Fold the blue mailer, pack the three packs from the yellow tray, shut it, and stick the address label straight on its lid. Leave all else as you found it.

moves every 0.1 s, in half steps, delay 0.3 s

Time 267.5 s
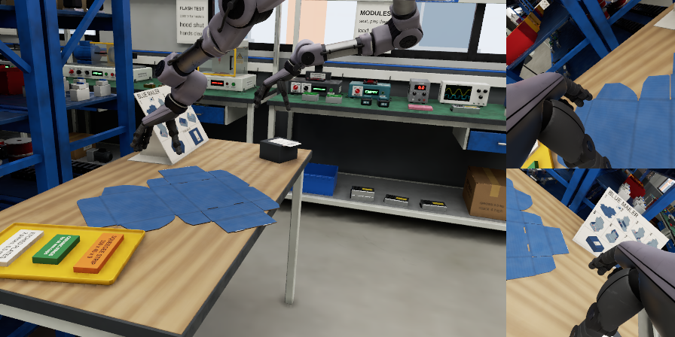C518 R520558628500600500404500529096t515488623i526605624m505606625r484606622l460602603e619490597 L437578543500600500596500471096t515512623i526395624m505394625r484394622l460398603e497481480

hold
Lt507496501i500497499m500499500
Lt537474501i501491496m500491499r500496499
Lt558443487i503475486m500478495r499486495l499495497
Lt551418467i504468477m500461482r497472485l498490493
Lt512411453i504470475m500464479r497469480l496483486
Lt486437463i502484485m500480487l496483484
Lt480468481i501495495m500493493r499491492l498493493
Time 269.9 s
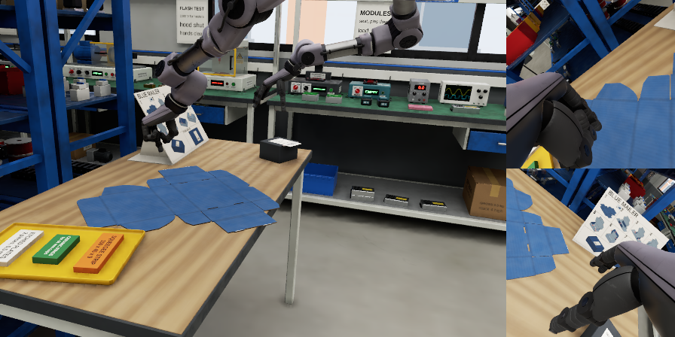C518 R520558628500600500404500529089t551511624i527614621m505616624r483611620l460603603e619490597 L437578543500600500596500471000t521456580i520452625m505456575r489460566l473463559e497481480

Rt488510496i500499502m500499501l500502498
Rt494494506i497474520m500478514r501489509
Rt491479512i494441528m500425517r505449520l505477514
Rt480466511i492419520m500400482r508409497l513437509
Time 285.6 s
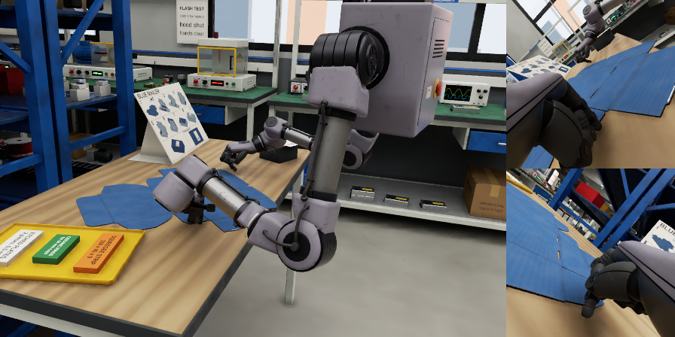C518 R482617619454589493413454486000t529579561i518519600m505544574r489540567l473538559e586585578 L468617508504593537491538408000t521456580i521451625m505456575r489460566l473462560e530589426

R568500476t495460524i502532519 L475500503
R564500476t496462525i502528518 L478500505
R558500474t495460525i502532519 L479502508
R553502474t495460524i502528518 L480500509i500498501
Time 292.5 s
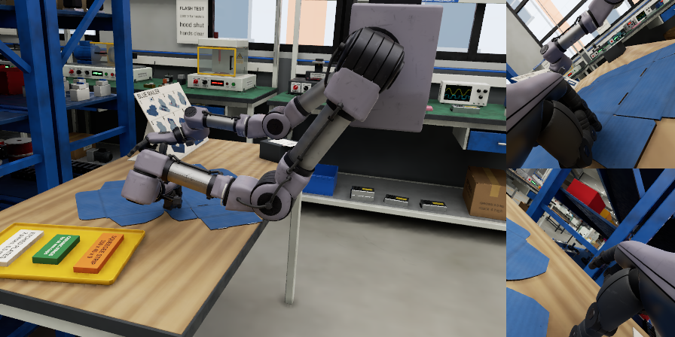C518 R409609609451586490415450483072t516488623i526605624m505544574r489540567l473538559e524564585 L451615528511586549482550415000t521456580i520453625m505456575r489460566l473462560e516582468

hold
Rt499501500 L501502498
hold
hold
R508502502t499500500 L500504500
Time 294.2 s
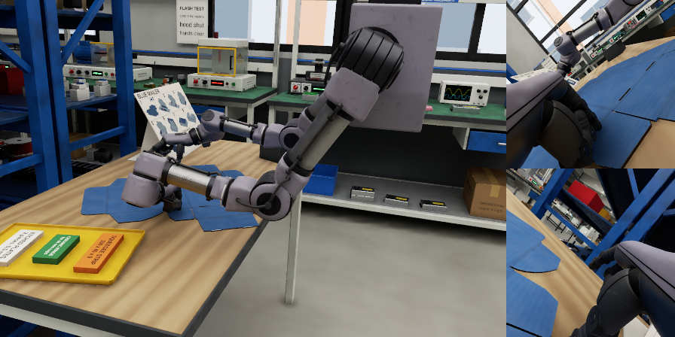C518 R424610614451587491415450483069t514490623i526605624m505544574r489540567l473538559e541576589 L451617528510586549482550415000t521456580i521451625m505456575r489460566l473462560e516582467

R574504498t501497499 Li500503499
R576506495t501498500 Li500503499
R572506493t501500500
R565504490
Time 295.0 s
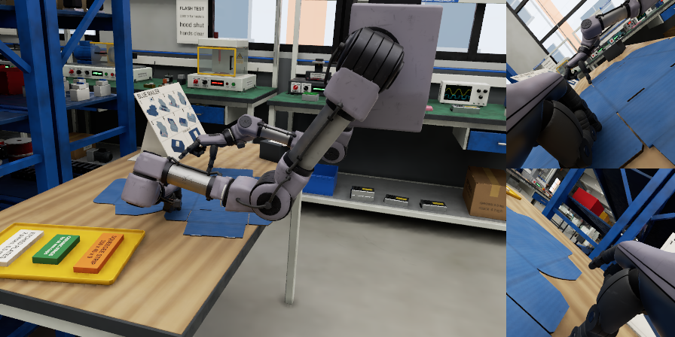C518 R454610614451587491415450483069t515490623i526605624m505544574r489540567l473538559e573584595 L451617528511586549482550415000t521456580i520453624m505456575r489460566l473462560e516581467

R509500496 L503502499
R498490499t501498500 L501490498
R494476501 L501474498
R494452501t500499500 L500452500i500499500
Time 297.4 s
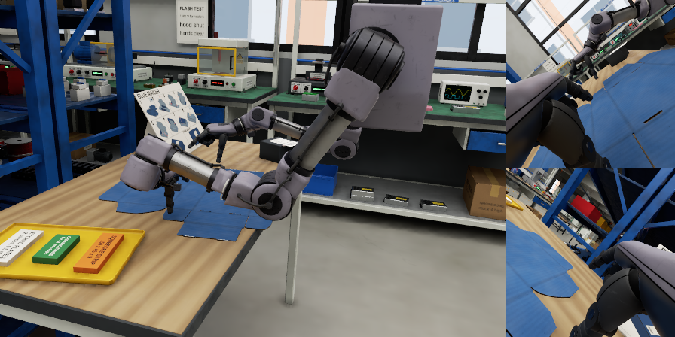C518 R461600612452587490415451482072t515488623i526605624m505544574r489540567l473538559e582582600 L451606528510587549483550415068t515510623i526397625m505456575r489460566l473462560e517582468

R430524392517460464500 L393522498465460500500t500489494
R437524396517462464500 L401532498465458500500t500489489i500504497
R444520407514466469500 L414532494468462502500t500490486i499507493
R453516424513472475500 L425528492473468502500t500495492i499509489
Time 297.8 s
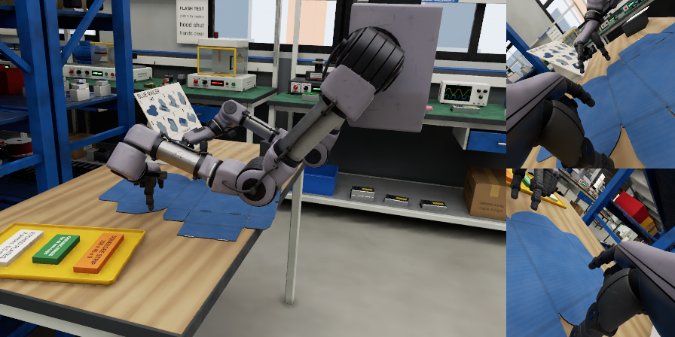C518 R448605591476597492414475455072t515488623i526605624m505544574r489540567l473538559e555585581 L432608528503595532502532405050t515498624i525408626m505456575r489460566l473462560e508575473

R473510453509482485500 L454518495482478503500t500496494i499510486
L484508500t500498499i500504497
R503502499501500498500 Lt500489496i499508501m500500498r500500498l500500498
R503502502 Lt500499499i500501497m500500499r500500499l500500499
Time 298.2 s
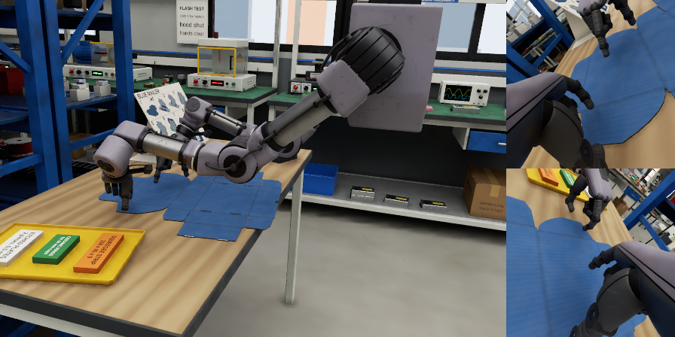C518 R437609572499600499425498434072t515488623i526605624m505544574r489540567l473538559e530575564 L414615526498599512527512404034t515486611i524418617m505456575r489460566l473462560e498564478

Lt500497499i500504496
R498514499 Lt501492498i500509493m500500498r500499498l500500499
R503536499 L500502500t500503500i500499498m500500501r500500501l500500501
R504542500 L502510501
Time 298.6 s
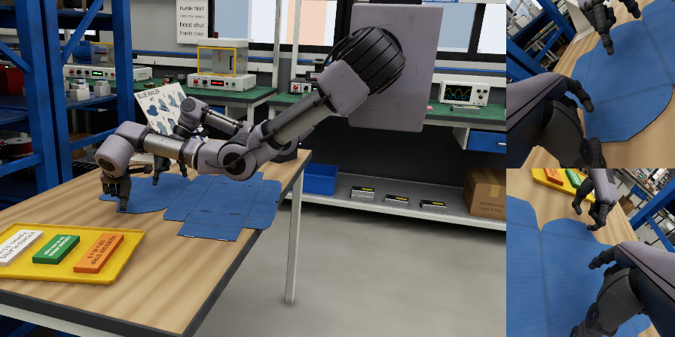C518 R437610572500600500425500433072t515488623i526605624m505544574r489540567l473538559e527573563 L414615526497599510529510405024t515480608i523425612m505456573r489460565l473462558e497563480

R503532499 L502520501
R502520501 L499522502
R504516500 L499520502
R504518500 L500512500
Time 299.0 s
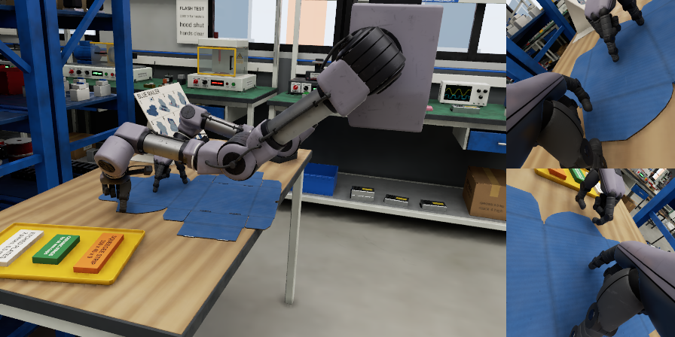C518 R437616571500600500425500434072t515488623i526605624m505544574r489540567l473538559e528574563 L414617526497599510529510405026t516482608i523425609m505456574r489460566l473462559e497563480

hold
L502502504
Rt499502501 L504502512
L504500517
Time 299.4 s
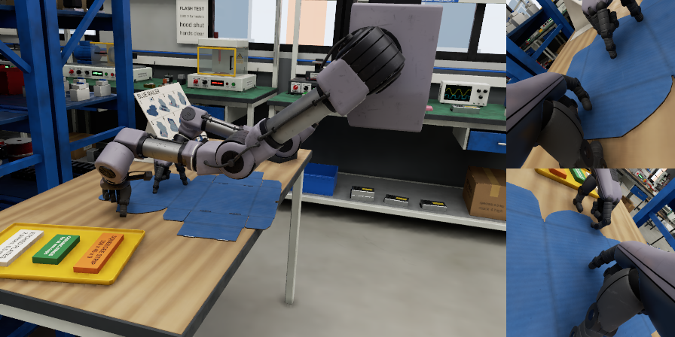C518 R437617571499600499425499433073t516487623i526605624m505544574r489540567l473538559e529574563 L414620526497599510529510405029t516484608i524424609m505456574r489460566l473462559e497562479

Ri500499500 L504500517t500499501
Rt499503501i500498501 L503500514
Ri500496501 L504502512502500501500
R507518500i500495501 L505494510504500500500
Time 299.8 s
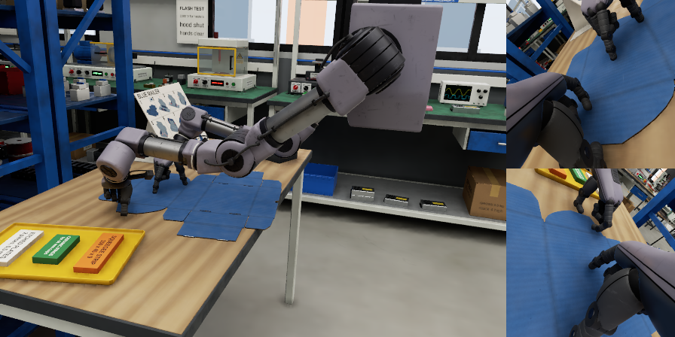C518 R437617571499600499425499433073t516486623i526604624m505544574r489540567l473538559e529574563 L414620528497600509529510405030t515485608i524424609m505456574r489460566l473462559e497562481

Rt499504501i500494501 L505480510508500502500t501496499
Rt499505501i499493502 L504476509510500504500
Rt499506502i499491503 L505486508506500501500t503495498
Ri499489503 L505496508t503494498
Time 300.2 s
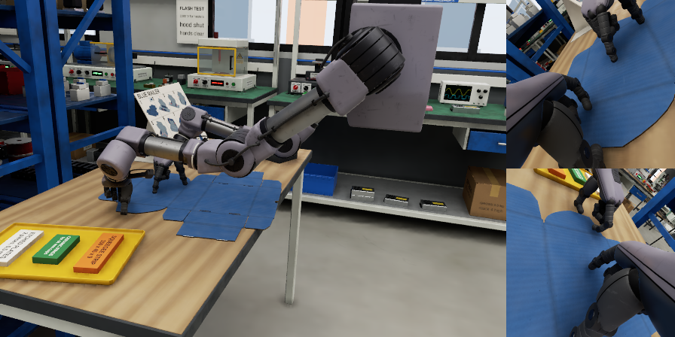C518 R437617571499600499425499434073t515486622i526604624m505544574r489540567l473538559e529574563 L414619529496599510529511405031t514486610i524424609m505456574r489460566l473462559e497562481

Rt499507502i499488503 Lt503494497
Ri499488502 Lt503494497
L505494510503500499500t503494497
Rt500507502i499490502 L506486513506500501500t503495498
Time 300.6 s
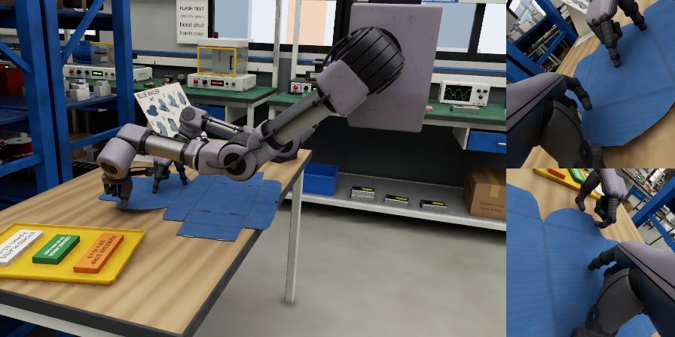C518 R437617571499600499425498434073t515485622i526602625m505544574r489540567l473538559e529574563 L414616529495599513528514405031t514486609i524424609m505456574r489460566l473462559e498563480

Ri499491502 L507480516509500501500t503496498
Rt501507502 L508478517509500501500
L509478520509500501500
L508480521511498502500t503497499
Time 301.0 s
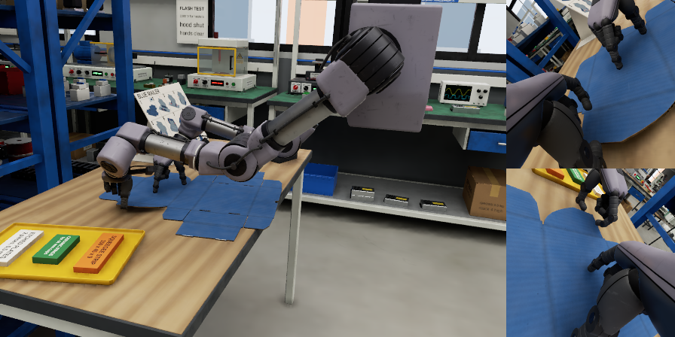C518 R436617572498600499425498434070t514487623i525599626m505544574r489540567l473538559e529574563 L414615529494599515528517405028t515483608i524424609m505456574r489460566l473462559e499564480

L510482522511498502500
L510484522511500502500
L511488521
Rt502507502 L509496515504500500500t502498500
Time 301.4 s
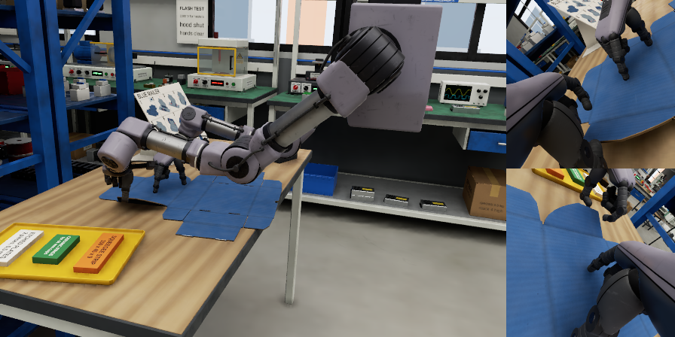C518 R436617571498600499425498434069t514487623i525599626m505544574r489540567l473538559e529574563 L414609532492597521528523407027t516482607i524424609m505456574r489460566l473462559e500565480

L507500500507500500500
L504496474517500503500t501499500
L501500456522500506500t500500501
L498528454t498502501
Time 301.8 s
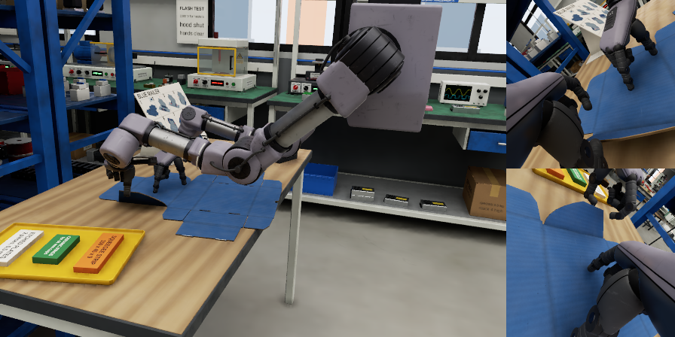C518 R436617572498600499425498434069t515488623i525600626m505544574r489540567l473538559e529574563 L414606535491596525527527408027t517482607i524424609m505456574r489460566l473462559e501566481

L498548468
Rt502506501 L500532484t498502500
Rt502505501 Lt499501500
Rt501504500
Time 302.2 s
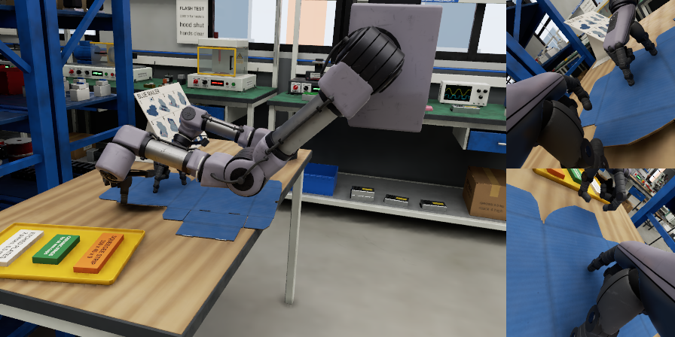C518 R437617572498600499425498434069t515488623i525600626m505544574r489540567l473538559e529574563 L414609528489593535526537411027t517482608i524424609m505456574r489460566l473462559e502570473

hold
hold
hold
Rt501503501 L507504497
hold
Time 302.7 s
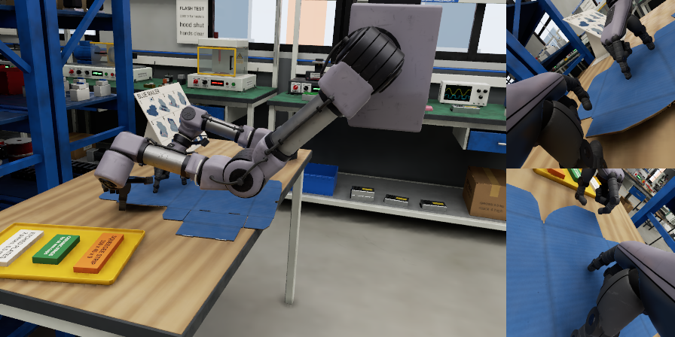C518 R437617572499600499425498434068t515489622i525600626m505544574r489540567l473538559e529574563 L413612526489593535527537411028t515483608i524424609m505456574r489460566l473462559e501570471

hold
hold
hold
hold
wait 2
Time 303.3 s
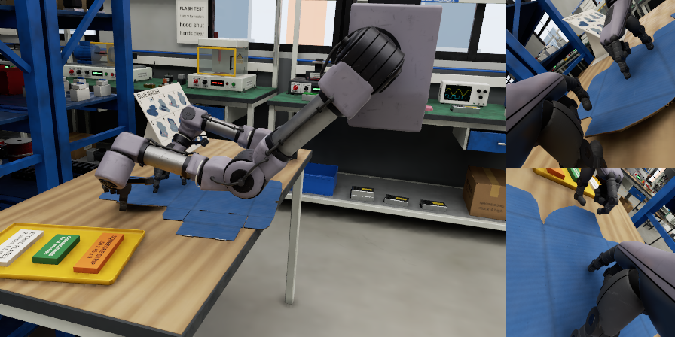C518 R436617572498600499425498434068t515489623i525600626m505544574r489540567l473538559e529574563 L414612526489593535527537411028t515483608i524424609m505456574r489460566l473462559e502571471

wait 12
Rt502503501
R513508498
R517474503 L504504500499502502500
R534452506t501502500 L504504500496504502500
R564464506502496501500t499498500i500504500 L501504503496504502500
R594490504501492503500t498496500i501512498 L499502502496506502500
R609502501500492500500i501512497 L503506499494506501500
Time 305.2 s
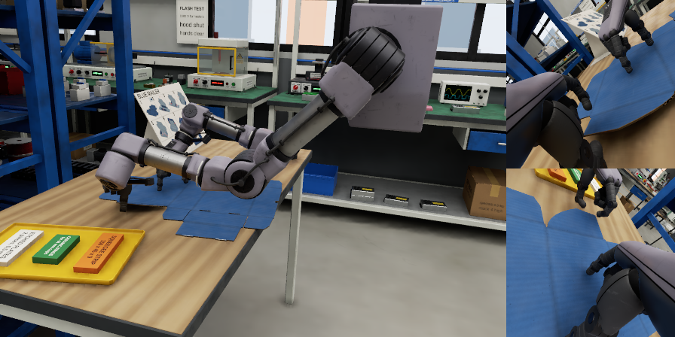C518 R439613572500600500425499434062t517491624i525592627m505544574r489540567l473538559e529575563 L414613526488593535525537410028t515483608i524424609m505456574r489460566l473462559e502571471

R609502501500492500500 L502506501493504503500
R605500501499490502500 L501504503495504504500
R607500502500490500500 L501504503496504502500
R613502503500490500500 L500504500496504502500
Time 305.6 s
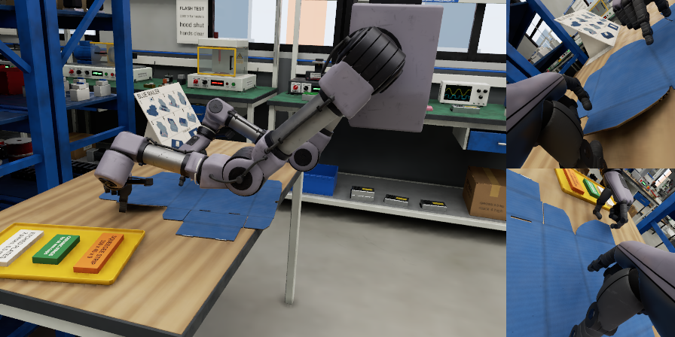C518 R459610573498600501428499430069t515488623i525601626m505544574r489540567l473538559e543584562 L414613526488594532521534408028t515483608i524424609m505456574r489460566l473462559e501569472

R608502503499490502500 L500504500496506502500
R609502501499490502500 L499502502495506504500
R592508500500492500500 L501504503493504503500
R551528501 L502504501494504501500
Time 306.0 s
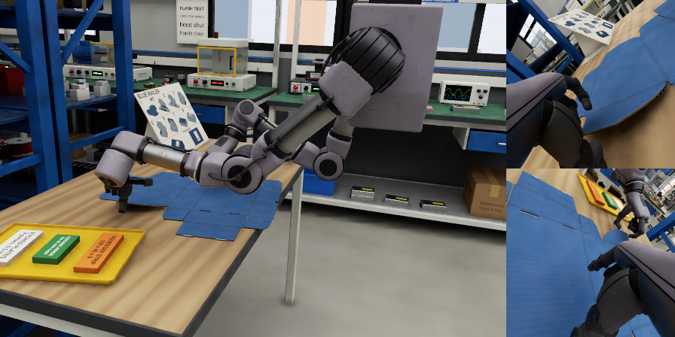C518 R482610573496600501433498425070t515488623i525601626m505544574r489540567l473538559e564591565 L414614526487595529517531407028t515483608i524424609m505456574r489460566l473462559e500569473

R514540499 L501508503495506504500
R501536498 L499516509495512509500
R503524499 L504522512496514510500
R504520500i500504499 L505516510499508506500
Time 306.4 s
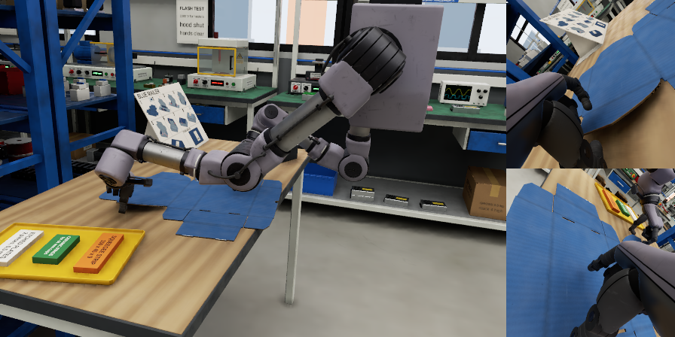C518 R498614574495600501437498423070t515488623i525601626m505544574r489540567l473538559e584592570 L415615527486596526513528405028t515483608i524424609m505456574r489460566l473462559e499567474

R506522499 L505506510500504504500
Ri500504499 L507502523501506506500
L511500535503510507500
Ri500504499 L513496536505510508500
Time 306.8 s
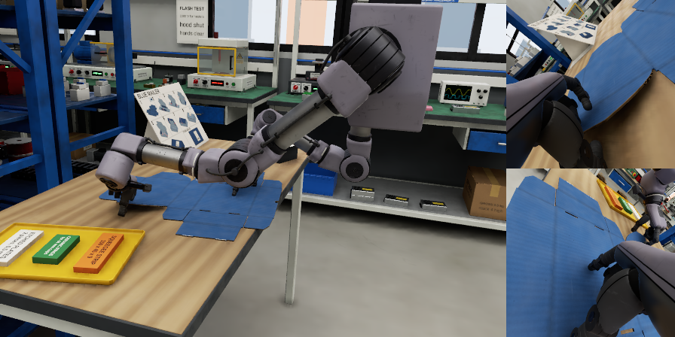C518 R497617573495600501437498423071t515487623i526603625m505544574r489540567l473538559e585592569 L415618529483595525505527404028t515483608i524424609m505456574r489460566l473462559e498566475

L512490531511510509500
L512484522522512511500
Rt500502501i500503499 L512478512528512512500
R507520500 L512474507530512512500
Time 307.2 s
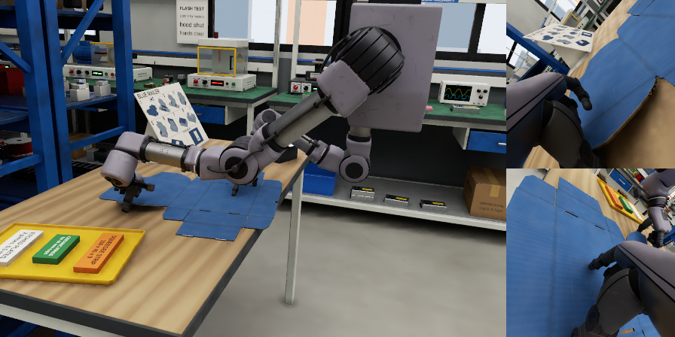C518 R497617573495600502437498423072t515487623i526604625m505544574r489540567l473538559e585592568 L416618536480593529497529404028t515484608i524424609m505456574r489460566l473462559e499565478

L514470504531512514500
L514468499530510516500
L517464496531510519500
Rt501503501 L520460494530510523500t501499500
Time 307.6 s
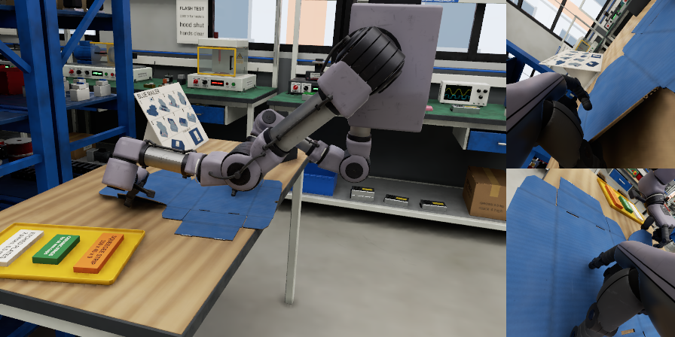C518 R497617573495600502436499423073t515487623i526606624m505544574r489540567l473538559e585592568 L418612539475583549485547413029t515484608i524424609m505456574r489460566l473462559e500568475

L526456492527510526500
L529454492525512527500
L531450491524512526500
Ri500501500 L542446488522512530500
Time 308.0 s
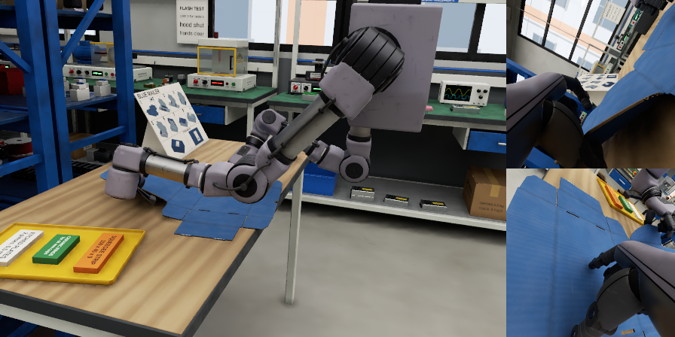C518 R497617573495600502436498423073t515487623i526606624m505544574r489540567l473538559e585592568 L421603539467566568470561427029t515484609i524424609m505456574r489460566l473462559e503573469

L555442487519512530500
L567440487516510531500
L575442485515510533500t500498499
Ri500501500 L586448482515510533500
